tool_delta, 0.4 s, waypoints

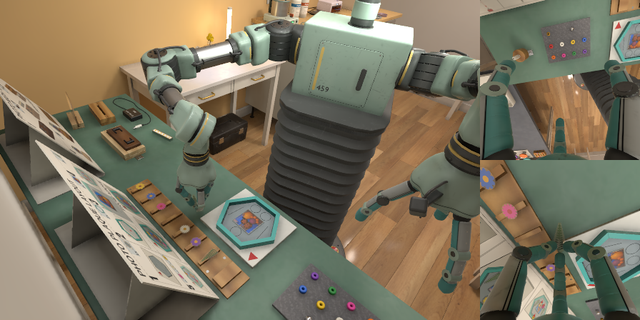R -69 591 539, 0 100 0, 98 0 -18, 12, tips 0 -14 147, 12 7 146, -12 7 146. L 306 363 288, 0 100 0, -90 0 43, 142, tips 0 82 147, 71 -41 147, -71 -41 147. Base. Camera 654, 5 63 78, 100 -8 0

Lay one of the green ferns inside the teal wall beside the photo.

R524553500500500398488t500503499i497498498m503499498 L500500500500500500500 B500500500
